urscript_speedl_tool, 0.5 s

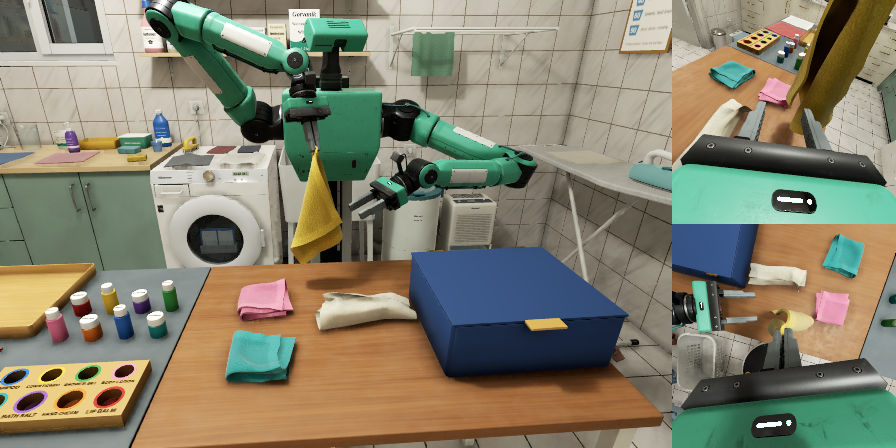R -56 209 1002, 20 91 -37, -88 0 -48, 3. L 58 370 972, -85 37 -37, -40 -2 91, 50. Base. Camera 1391, 0 39 92, 100 0 0

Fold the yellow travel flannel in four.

speedl(in_tool([-0.001, 0.001, -0.001, 0.00, 0.00, 0.00]), a=5) # right
rq_move(248) # right
speedl(in_tool([0.000, 0.000, 0.000, 0.00, 0.00, 0.00]), a=5) # left
rq_move(139) # left
set_base([0.000, 0.000, 0.000])
